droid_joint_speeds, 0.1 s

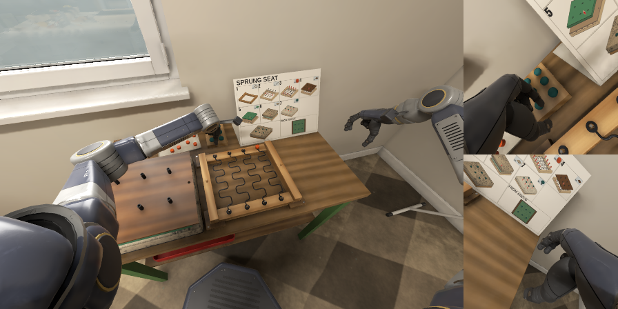R joints 48 80 -67 54 84 -68 -26, 654 -354 171, 0 0 -100, 90 43 0, 72, tips 15 3 125, 23 90 126, 6 91 126, -10 40 66, -21 39 60. L joints 35 70 -85 78 37 -71 61, 626 188 74, 0 0 -100, -97 -24 0, 14, tips 15 -26 125, 15 -67 126, 6 -44 73, -10 -42 65, -22 -39 59. Torso joints 514. Base. Head 11 50. Camera 110 14 611, 63 13 -77, 19 -98 0

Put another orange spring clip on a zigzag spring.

[0.00, -0.01, -0.01, 0.00, -0.01, 0.01, 0.00, 0.24, 0.000, 0.000, 0.000, 0.000, 0.000, 0.000, 0.000, 0.000, 0.000, 0.000, 0.000, 0.000, 0.000, 0.000, 0.000, 0.66, -0.04, -0.03, 0.19, 0.14, 0.21, -0.46, 0.86, 0.000, 0.000, 0.000, 0.000, 0.000, 0.000, 0.000, 0.000, 0.000, 0.000, 0.000, 0.000, 0.000, 0.000, 0.000, 0.008, 0.000, 0.000, 0.00, 0.00, 0.00]
